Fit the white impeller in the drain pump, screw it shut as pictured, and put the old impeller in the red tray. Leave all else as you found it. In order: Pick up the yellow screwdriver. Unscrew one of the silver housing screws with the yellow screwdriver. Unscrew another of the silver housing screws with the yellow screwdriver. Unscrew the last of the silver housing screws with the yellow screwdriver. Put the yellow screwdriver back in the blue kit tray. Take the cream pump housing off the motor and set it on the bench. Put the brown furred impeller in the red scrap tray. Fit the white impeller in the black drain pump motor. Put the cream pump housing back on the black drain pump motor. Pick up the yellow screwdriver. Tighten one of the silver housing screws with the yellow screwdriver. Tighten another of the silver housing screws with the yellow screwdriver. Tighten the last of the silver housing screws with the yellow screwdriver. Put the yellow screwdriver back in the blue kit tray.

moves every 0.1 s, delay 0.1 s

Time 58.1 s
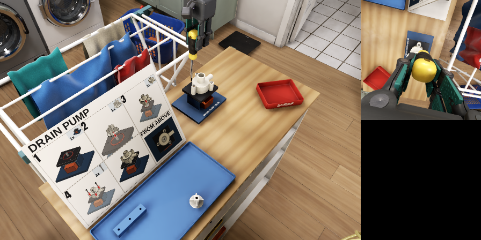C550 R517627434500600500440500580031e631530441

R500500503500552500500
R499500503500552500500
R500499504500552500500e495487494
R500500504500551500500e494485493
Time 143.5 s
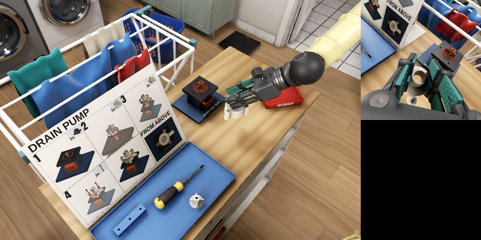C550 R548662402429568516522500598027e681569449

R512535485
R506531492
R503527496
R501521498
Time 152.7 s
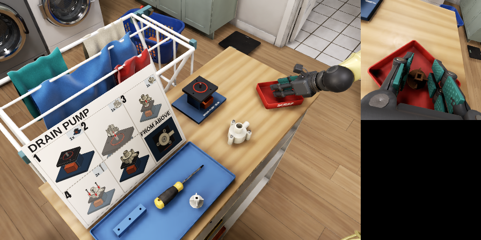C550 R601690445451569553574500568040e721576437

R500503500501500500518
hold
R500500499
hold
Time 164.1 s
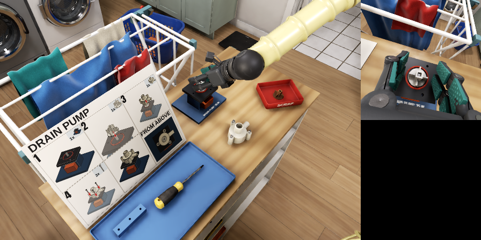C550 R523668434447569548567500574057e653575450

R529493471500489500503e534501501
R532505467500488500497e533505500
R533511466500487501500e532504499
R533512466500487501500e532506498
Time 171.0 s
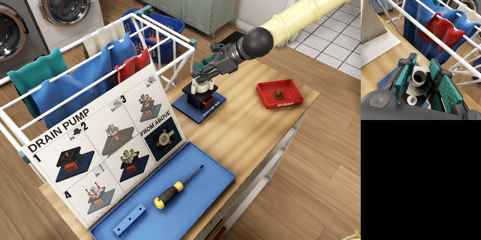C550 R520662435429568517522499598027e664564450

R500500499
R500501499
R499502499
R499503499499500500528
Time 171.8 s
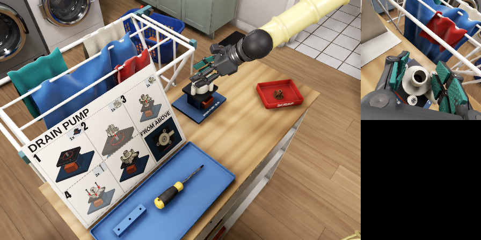C550 R520664435428568516522500598056e663565451

hold
R507488498
R514476495501500498491
R513473486502497492500e507477499
R506479476504494486500e486467498
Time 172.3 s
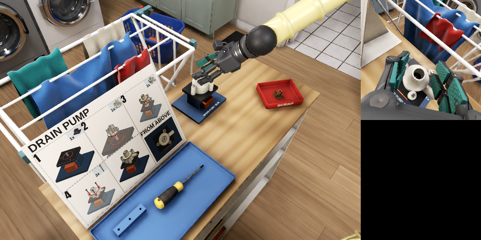C550 R523659434429569517522499598054e667561450

R495489467504492484500
R486498461504492483500
R484504458505492482500
R484505459505492482500
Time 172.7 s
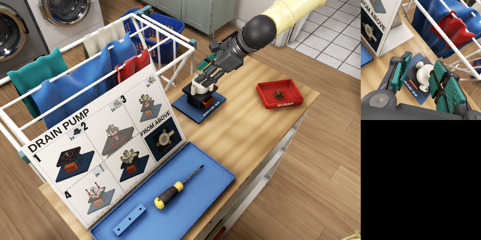C550 R523654421444581514510490599047e654547449

R484505459505493483500
R484506459505493483500e434479477
R484507460504492483500e436484474
R484508460504492483500e438488472
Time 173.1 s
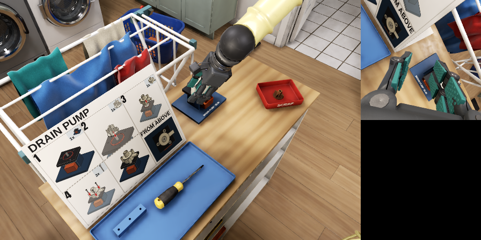C550 R516656404464592516495481598047e626536441

R485508461505493483500e440493470
R485509460504493483500
R484508460504492483500
R484508461505492484500
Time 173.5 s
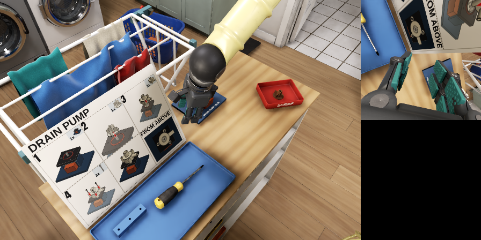C550 R509660386487597519479479595047e599532428

R485508461505492484500
R485509460504493484500
R485509461504493484500
R485510462505492484500
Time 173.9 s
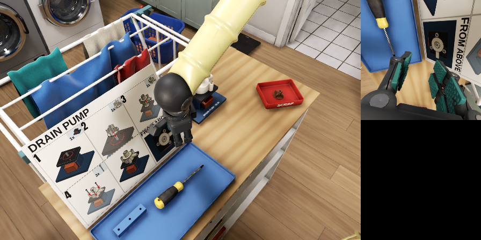C550 R503664369508596525462480590047e576535411

R485510462505492484500
R485510461505493484500
R485511462505493484500e464531454
R485512463505492484500e469537456
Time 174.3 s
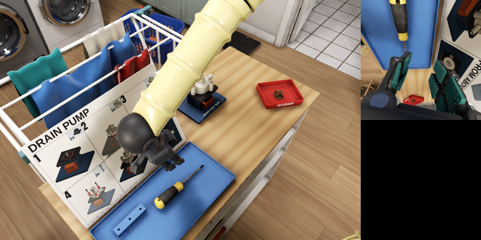C550 R496668352528590534447485584047e557544391

R486513463504492484500e470537451
R486513463505493484500e474534447
R487512466505493486500
R488511470504493488500
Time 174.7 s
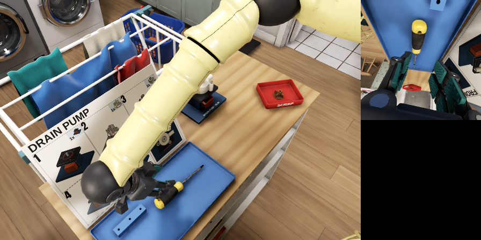C550 R489674336545578543436495576047e544560369

R493506483502496493500
hold
hold
hold
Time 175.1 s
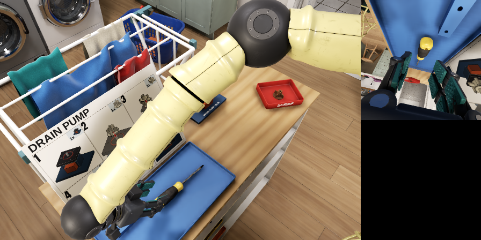C550 R486677327551571549431501572047e539568356

hold
hold
R506511506
R512523512501499500500
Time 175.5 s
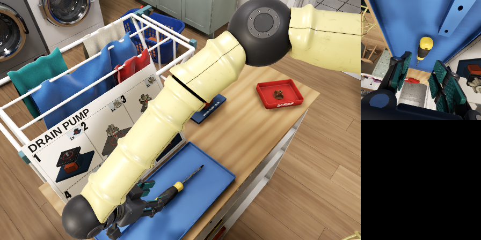C550 R486677327551571549431500572047e539568356

R514526514
R512522512
R511518510
R510514509
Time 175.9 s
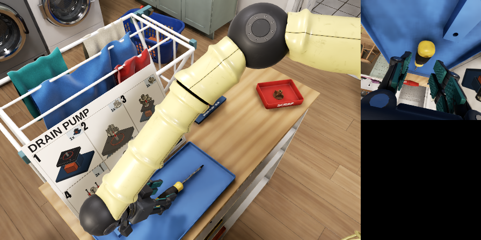C550 R491687333551570550430500571047e540573360

R508511508
R506508506
R504504503
hold
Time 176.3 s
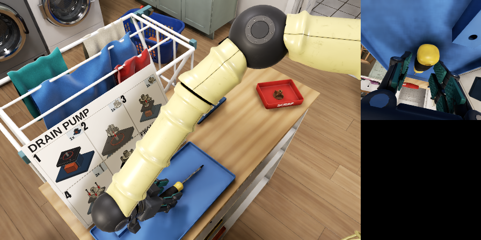C550 R495692336551570550430500571047e541575363

R500500500
R500500500500500500460
R500500500500500500460
R500500500500500500460
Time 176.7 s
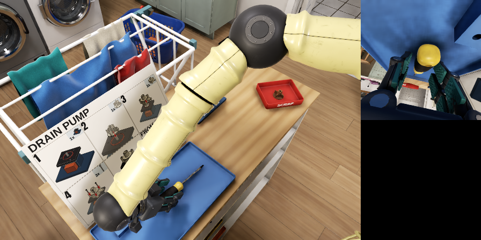C550 R495692337551570550430500571043e542575363

R500500500500500500465
R500499500
R500497500
R500493500
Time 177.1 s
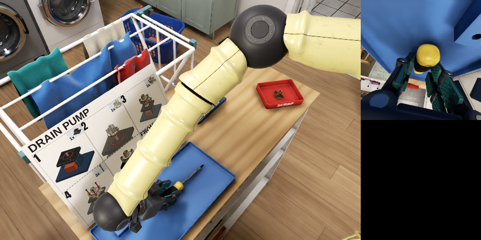C550 R495692337551570550430500571032e542575363

R500488500
R500484500
R500481500
R500480500
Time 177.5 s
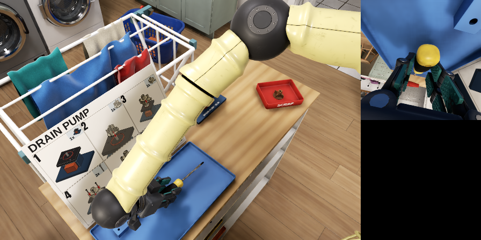C550 R495687337550571550430500571032e542572365

R500487500
hold
hold
hold
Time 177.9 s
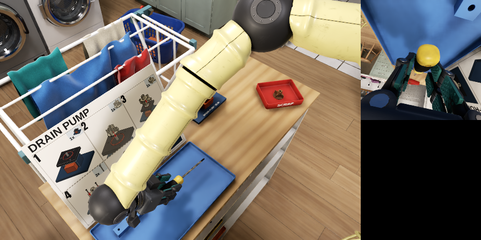C550 R495682337551570550430500571032e542568366

hold
hold
R501483504497500503500
R501467510493500506500
R502460521490501510500
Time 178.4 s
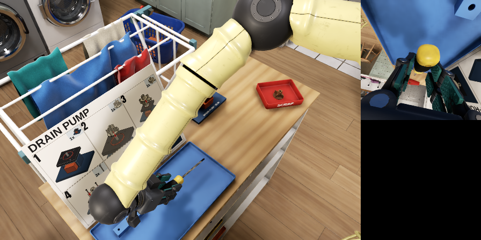C550 R495680337549572549430500571032e543565368

R503463529488501511500
R503464534487500512500
R504466535488500512500
R505466536488500512500
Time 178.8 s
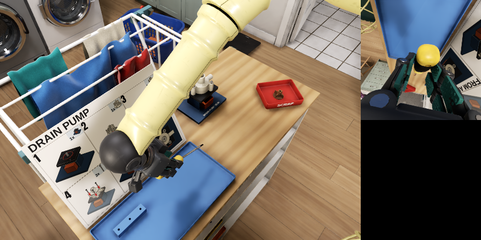C550 R496664349536586535430500571032e556548390

R506467536487500512500
R508469538487500512500
R508471539488500512500
R509472539488500512500
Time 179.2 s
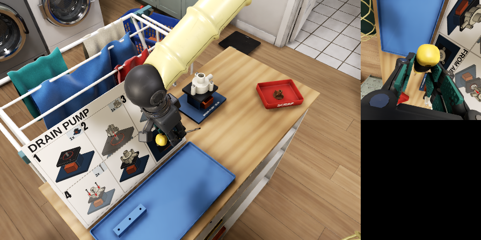C550 R499650365518597518430500571032e577538413

R510472539487500512500
R511475540487500512500
R511476542488500512500
R512478542488500512500
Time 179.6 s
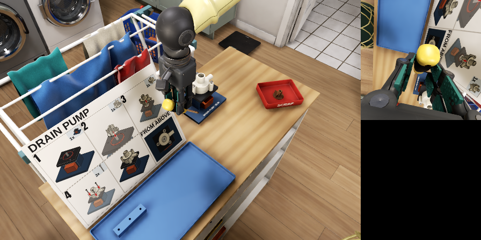C550 R503638382499600499430500571032e605536432

R512479542487500512500
R512480542487500512500
R513482543488500512500
R514484544488499512500
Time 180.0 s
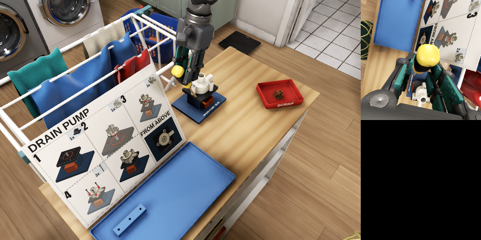C550 R508628401481596480430501571032e632542444

R514486544488499512500
R513490544488500513500
R513495542488500512500
R512508532489500510500
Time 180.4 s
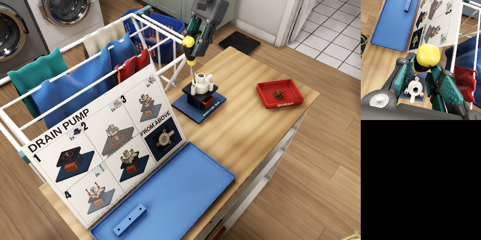C550 R514622421464586463429500570032e654553449

R509519519492500508500
R505515508496500505500
hold
hold
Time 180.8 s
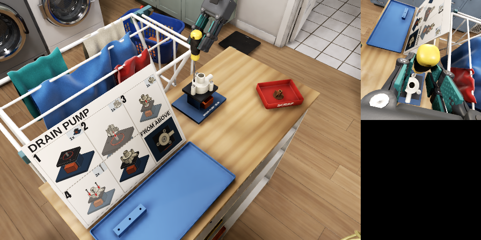C550 R518627431454575453429500570032e664563450

hold
hold
hold
R500503498
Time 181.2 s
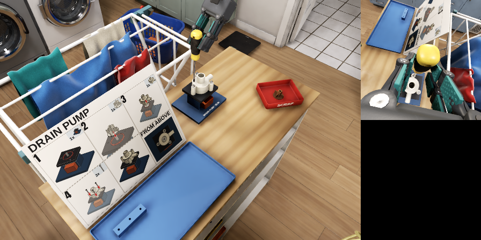C550 R519627431454575453429500570032e664563450

R500506495
R500507496
R500506498
R500505499
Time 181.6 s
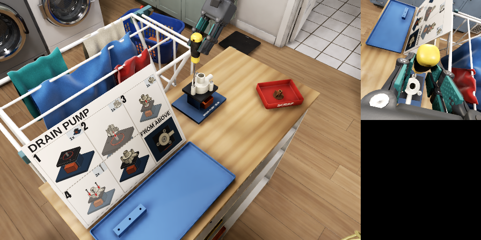C550 R519629430454575453429500570032e664563450

R500505500
R500506500
R499508499500500500507
hold
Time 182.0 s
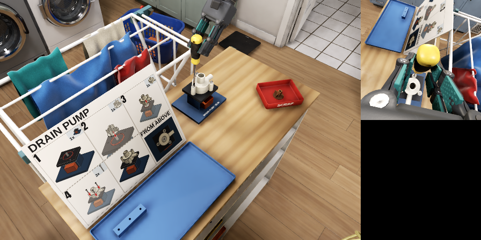C550 R519631430453575453429499570032e664564450

R500506499500500498500
R500506499502500496500
R500505499505500494500
R500504499508500491500
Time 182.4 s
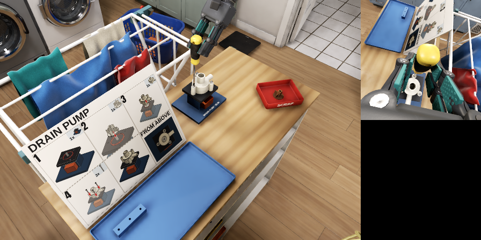C550 R518631430454575453429500570033e663564450

R500504499511500489500
R499503499512500488500
R499503500512500487500
R499503500513500487500
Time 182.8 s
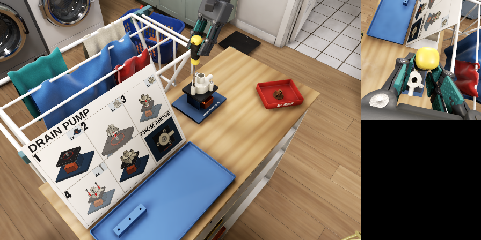C550 R518630430465587464429500570033e657556450

R500502499513501488500
R500502499513501488500e473481494
R499502499513500488500
R499501499512500488500
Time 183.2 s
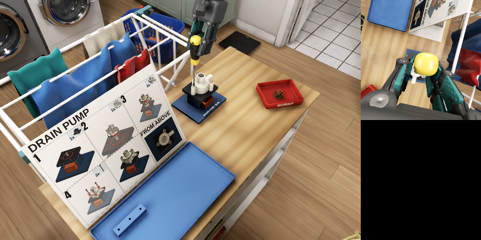C550 R518629429481596480429500571033e646547448

R499501499512500488500
R499501499510500490500
R500501499508500493500
R500502500505500496500
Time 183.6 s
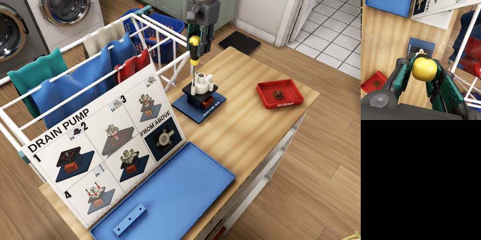C550 R518629429497600496429501570032e635540444

hold
hold
R500502501500500500490
hold
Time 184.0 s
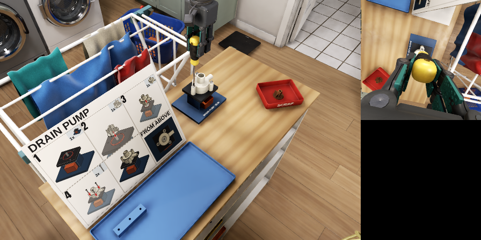C550 R518629429500600499429500570032e633538443

hold
hold
hold
hold
hold
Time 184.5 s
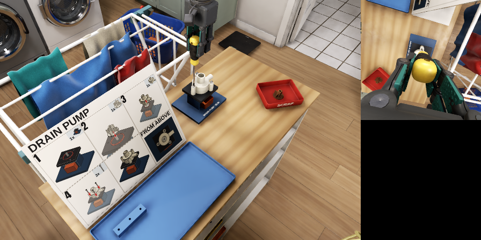C550 R518629429500600499429500570031e633538444

hold
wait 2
R500504498501508499500
R499505496501516499500
R500506497500518500500
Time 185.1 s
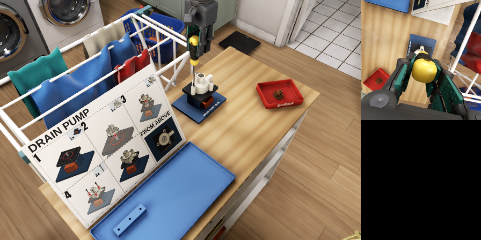C550 R518629429500600499432500574031e633538443

R502506499499518500500
R503506500499519500500
R504505499499520499500e501502501
R504505497500527499500
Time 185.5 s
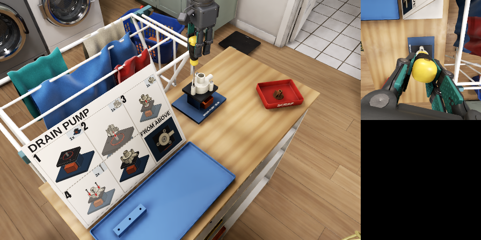C550 R518629428499600500455500589031e633537443

R504505495500536498500
R502505494499543498500
R500505493498547498500
R498505493498549498500
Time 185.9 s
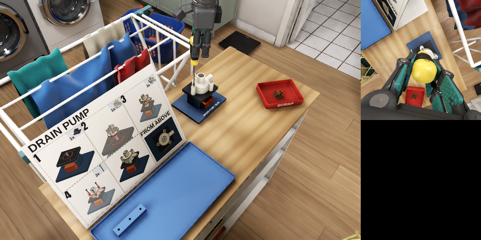C550 R519629426498600501505499600031e633534443

R497505493498550499500
R496505494498551499500e492495496
R495505494498551500500e491496496
R494504496498551500500e491495496
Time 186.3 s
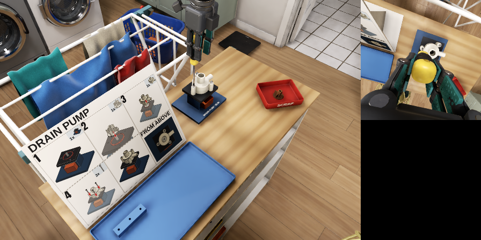C550 R517629424499600502573499569031e630530440

R493504498497552500500
R493504499497552501500
R494504499498551501500
R494504501499551501500
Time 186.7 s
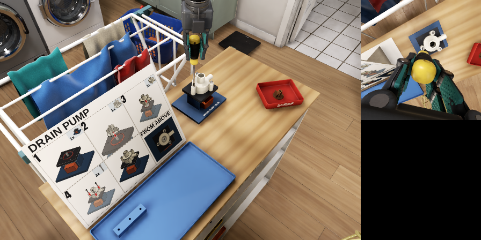C550 R514629424500600501600500498031e625526438

R494504503498551501500
R495502504498551501500
R496500504499549501500
R498497502499532501500
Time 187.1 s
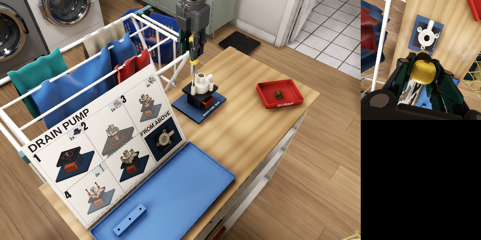C550 R512629425500600501570500429031e621521434

R499494500499510501500
R501493496499482500500
R503496494500458500500e509512508
R505499495500448500500
